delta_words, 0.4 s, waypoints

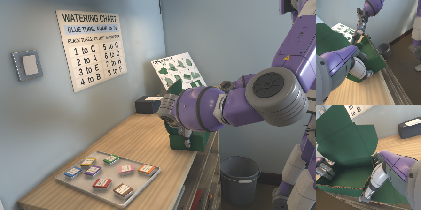R 137 389 951, -32 56 -76, -92 -1 39, 96, tips 13 -18 119, 21 119 115, 4 118 119, -12 114 118. L 69 391 755, 2 99 15, -34 14 -93, 5, tips 16 -36 123, 23 -55 124, 6 -56 123, -10 -44 54. Base. Camera 1241, -3 30 95, 99 11 0

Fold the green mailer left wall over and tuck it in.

R left 2 near 2 tipaway 0t501507503i500495502m500495500r500501499 L right 1 down 1 near 3 tipright 2 close 5t501487496i499504499m500502499r500500501 B500500500
